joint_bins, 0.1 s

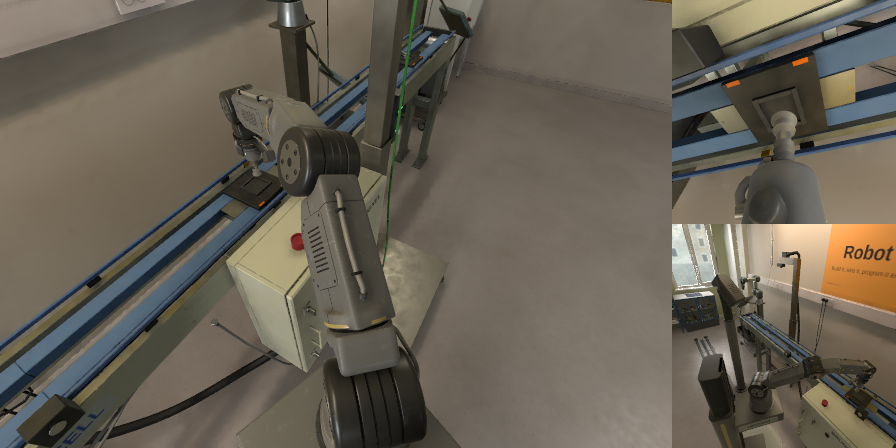R joints 27 52 27 57 -22 75 -19, 664 -143 85, 0 0 -100, -28 96 0, 40. Torso joints 486. Base. Head -38 48. Camera 2 103 630, 53 -41 -74, -62 -79 0

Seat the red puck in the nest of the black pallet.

136 113 130 154 131 117 129 255 128 128 128 128 128 128
